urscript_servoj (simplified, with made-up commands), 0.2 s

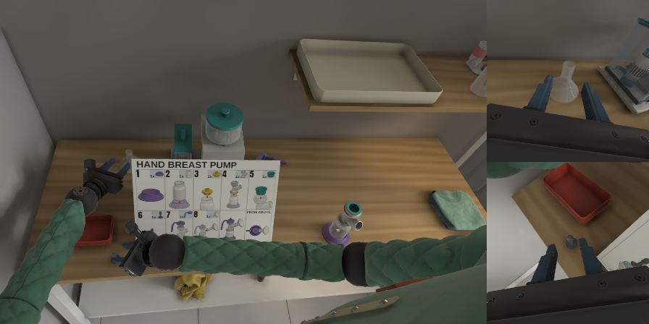R joints 22 8 -69 97 3 -55 -151, 575 298 83, 49 53 -69, 74 -68 0, 36. L joints 26 36 -46 74 130 -13 91, 899 253 74, 76 -59 -29, -61 -79 0, 46. Torso joints 908. Base. Camera 117 240 1014, 55 -33 -77, -37 -92 12
right: servoj([0.3875, 0.1358, -1.2088, 1.6905, 0.0494, -0.9626, -2.6437])
right: rq_move(172)
left: servoj([0.4543, 0.6310, -0.7969, 1.2869, 2.2704, -0.2339, 1.5879])
left: rq_move(148)
set_torso([0.908])
set_base([0.000, 0.000, 0.0000])

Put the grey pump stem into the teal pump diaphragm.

right: servoj([0.3905, 0.1302, -1.2099, 1.6735, 0.0500, -0.9520, -2.6434])
set_base([0.000, 0.000, -0.0004])
